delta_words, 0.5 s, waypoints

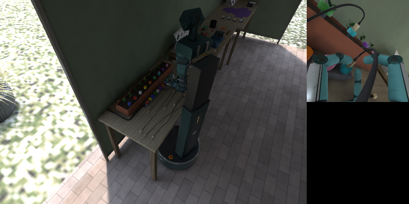R 150 1264 1548, -58 -3 81, 79 -24 56, 32, tips 0 -24 137, 20 12 137, -21 12 137. Base. Camera 2154, -1 73 68, 100 1 0

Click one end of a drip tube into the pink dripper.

R right 38 up 25 near 52 tipnear 4 cw 3 tipleft 1 open 12t500493500i506504500m494503500 B500500500
